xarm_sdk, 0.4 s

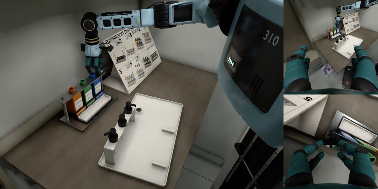R 513 -477 1011, 0 -1 -100, 12 99 -1, 35, tips 18 -26 131, 19 25 131, -19 26 131, -19 -26 131. L 326 283 1238, 37 -85 -37, -93 -37 -8, 112, tips 19 66 131, 19 -66 131, -19 -66 131, -19 66 131. Base. Camera 374 332 1506, -9 -77 -63, -100 7 5
right.set_servo_cartesian([512.9, -476.6, 1011.5, -179.7, -0.1, 173.0])
right.set_gripper_position(266)
right.move_thumb(18.3, -25.8, 130.6)
right.move_index(18.6, 25.4, 131.2)
right.move_middle(-18.6, 25.9, 130.9)
right.move_ring(-18.6, -26.0, 130.7)
left.set_servo_cartesian([326.1, 283.3, 1237.5, -168.0, -68.0, -79.2])
left.set_gripper_position(850)
left.move_thumb(18.6, 66.1, 131.0)
left.move_index(18.6, -66.1, 131.0)
left.move_middle(-18.6, -66.1, 131.0)
left.move_ring(-18.6, 66.2, 131.0)
base.move(0.0, 0.0, 0.0)

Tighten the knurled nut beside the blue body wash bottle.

right.set_servo_cartesian([512.8, -476.6, 1012.1, -179.7, -0.1, 174.2])
right.set_gripper_position(106)
right.move_thumb(18.3, -14.8, 130.6)
right.move_index(18.6, 13.4, 131.2)
right.move_middle(-18.6, 14.9, 130.9)
right.move_ring(-18.6, -15.0, 130.7)
left.set_servo_cartesian([325.7, 283.1, 1237.7, -167.8, -68.1, -79.4])
base.move(-0.1, 0.0, 0.0)
